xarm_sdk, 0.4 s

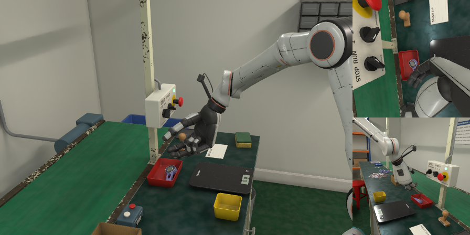R 247 -623 923, 93 -10 -36, -37 -28 -89, 62, tips 21 25 177, 34 108 178, 9 108 178, -14 57 93, -30 56 84. Camera 702 308 1464, -42 -82 -39, -88 47 -3
arm.set_servo_cartesian([247.2, -622.6, 923.4, -112.1, -17.0, -89.2])
arm.set_gripper_position(386)
arm.move_thumb(21.4, 24.8, 176.8)
arm.move_index(33.6, 107.7, 178.2)
arm.move_middle(8.9, 108.4, 178.5)
arm.move_ring(-13.7, 57.4, 93.3)
arm.move_little(-30.4, 55.7, 84.0)

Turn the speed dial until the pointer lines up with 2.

arm.set_servo_cartesian([187.4, -667.5, 961.2, -98.3, -29.6, -106.2])
arm.set_gripper_position(389)
arm.move_thumb(21.5, 24.1, 176.8)
arm.move_index(33.5, 108.0, 178.2)
arm.move_ring(-13.8, 57.0, 93.9)
arm.move_little(-30.3, 55.3, 84.3)
